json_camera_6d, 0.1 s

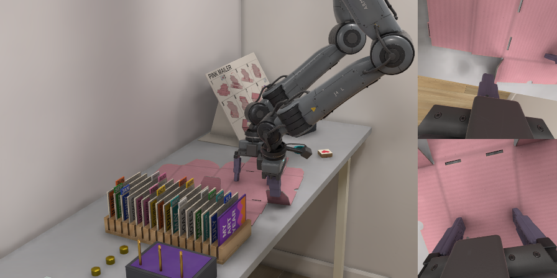R 139 126 1838, -6 99 11, -95 -9 31, 94. L 188 149 1646, 9 86 50, 31 -50 81, 0. Base. Camera 1552, -3 -94 -34
{"right": {"position": [0.139, 0.126, 1.838], "rotation": [-0.317, 0.091, -0.944, -0.947, -0.089, 0.309], "gripper": 0.094}, "left": {"position": [0.188, 0.149, 1.646], "rotation": [-0.946, -0.084, 0.312, 0.310, -0.505, 0.806], "gripper": 0.000}, "base": [0.000, 0.000, 0.000]}

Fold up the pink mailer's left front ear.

{"right": {"position": [0.143, 0.136, 1.840], "rotation": [-0.315, 0.084, -0.946, -0.947, -0.090, 0.307], "gripper": 0.094}, "left": {"position": [0.202, 0.141, 1.686], "rotation": [-0.947, -0.085, 0.311, 0.313, -0.481, 0.819], "gripper": 0.000}, "base": [0.000, 0.000, 0.000]}
